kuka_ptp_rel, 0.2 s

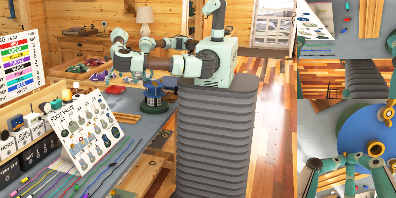R joints 83 40 -80 100 -135 118 72, 509 -210 979, 0 -1 -100, -60 80 -1, 4, tips 0 -9 143, 10 2 143, -2 11 142. L joints 96 30 -80 95 -130 128 -41, 512 136 1083, 0 0 -100, 48 -88 0, 142, tips 0 88 144, 76 -44 143, -76 -44 143. Torso joints 398. Base. Camera -234 1593 1601, 35 -86 -36, -93 -37 -1

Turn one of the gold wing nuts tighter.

R: PTP_REL {A1 -1.95, A2 -0.15, A3 2.95, A4 0.41, A5 -2.98, A6 2.75, A7 16.25}
R: GRIP(0.0)
L: PTP_REL {A1 0.01, A2 0.00, A3 0.02, A4 0.07, A5 0.00, A6 0.02, A7 0.06}
